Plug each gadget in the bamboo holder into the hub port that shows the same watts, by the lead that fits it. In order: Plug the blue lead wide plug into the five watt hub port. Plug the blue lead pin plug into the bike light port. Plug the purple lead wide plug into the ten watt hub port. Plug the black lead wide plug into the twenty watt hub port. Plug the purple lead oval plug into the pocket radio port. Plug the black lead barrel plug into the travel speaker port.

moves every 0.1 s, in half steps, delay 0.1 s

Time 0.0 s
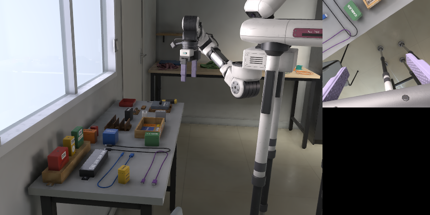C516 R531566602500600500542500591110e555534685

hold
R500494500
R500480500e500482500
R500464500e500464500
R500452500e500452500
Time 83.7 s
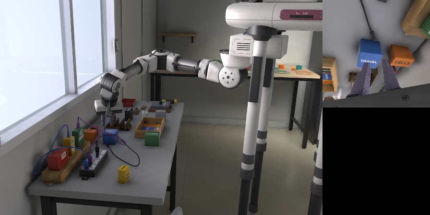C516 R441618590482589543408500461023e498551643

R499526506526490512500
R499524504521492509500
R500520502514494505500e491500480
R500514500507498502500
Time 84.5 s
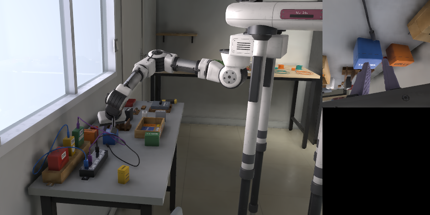C516 R441625591471577557411501455023e495551636

R499506496498498500500
R497516495
R497534495496498501500
R497550495
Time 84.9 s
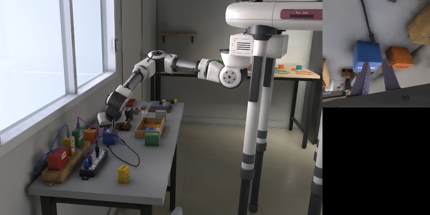C516 R441627591471577556411500454023e495552636

R500556498
R500552498
R500544500e495520495
R500534500e494512493
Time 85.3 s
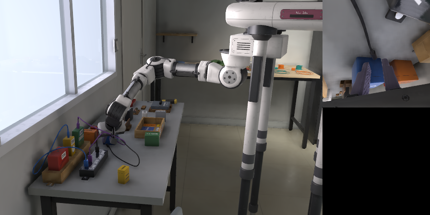C516 R441638590471578555411499454023e494559635

R500520500
R500510500
R498504500
hold
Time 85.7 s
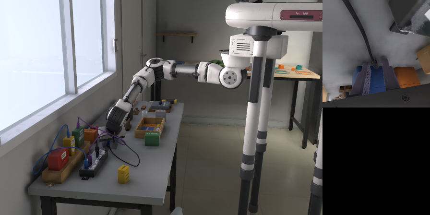C516 R441642590470578555411499454023e493561634

hold
R502500500500500498477
hold
R500500500
hold
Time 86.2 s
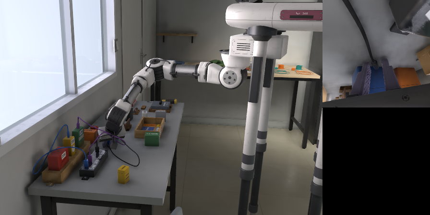C516 R441642590471578555411500454023e493561634

hold
hold
hold
hold
R500492498
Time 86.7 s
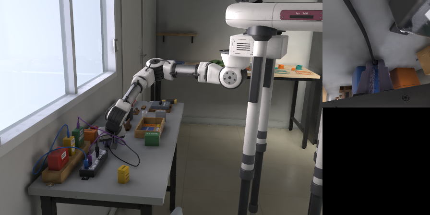C516 R441642590471578555411500454010e493561634

R501482498
R501470496498504499500
R503460495496510499500
R505454497491516496500
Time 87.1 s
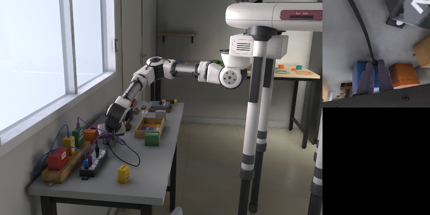C516 R441638589472579555411500455010e494560634

R507452496486522495500
R509450494484528494500e504482507
R512452491482532494500e502470501
R515454486481532497500e505460503
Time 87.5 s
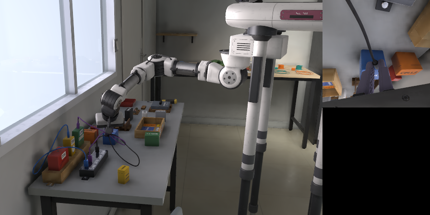C516 R442627588484585550404500471010e494556636

R519456483479532497500e506470507
R522456480479532497500e507482511
R521456478481532498500e506478507
R519458477482532500500e508468506
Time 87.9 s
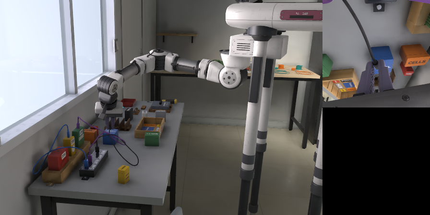C516 R446618585497592539400499494010e496550637

R518460473480532501500e508472508
R517464467480532501500e506488509
R515468461480532503500e503496505
R512472456481532505500e503498505
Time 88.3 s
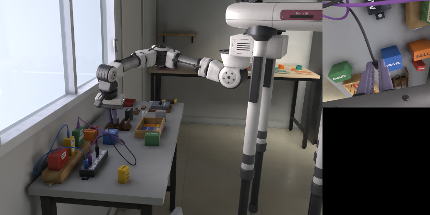C516 R450610578504596526402499517010e497545639

R509474453481532507500
R506478449481532507500
R503480446480532509500
R501484446480532511500
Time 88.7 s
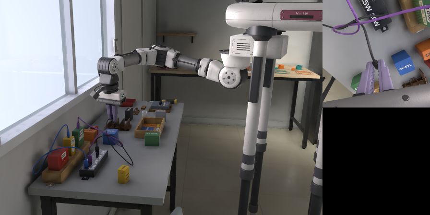C516 R452604568504599512408499540010e497545639

R501486446482534511500e499496496
R499486445482534513500
R496486443482532513500e493510489
R496486443482532513500e494514491
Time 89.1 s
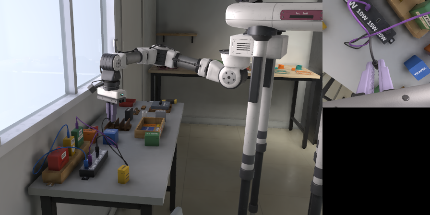C516 R452601557497600499421499561010e497545638

R492488444485532514500e492508485
R487488448485532516500e494498485
R483488449485532516500
R476488452488532517500
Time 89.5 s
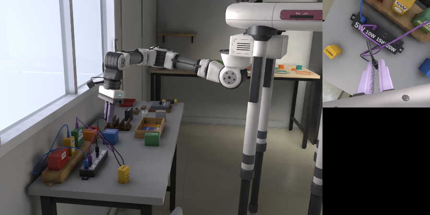C516 R450598546486599490437500578010e495547635

R470488454490532519500
R465488457490532519500
R460490462490532519500e492486469
R455492468493532520500
